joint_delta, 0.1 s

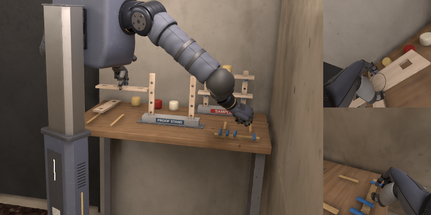R joints 12 55 -41 100 -1 -56 131, 539 -388 86, 52 24 -82, 43 -90 1, 10, tips 15 29 124, 15 64 125, 6 44 75, -10 40 66, -21 39 59. L joints 29 52 -45 104 22 -73 68, 541 330 133, 0 0 -100, -91 -42 0, 52, tips 14 -14 124, 23 -80 125, 6 -81 125, -10 -43 56, -22 -42 51. Torso joints 828. Base. Camera -997 -1102 585, 77 58 -26, 61 -79 3

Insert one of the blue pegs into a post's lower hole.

R515514500458547522456500t500500500i500501500m500500500r499500500l500500499 L500500500500500499500485t502470493i499514498m500515496r500501500l501500500 B500500500
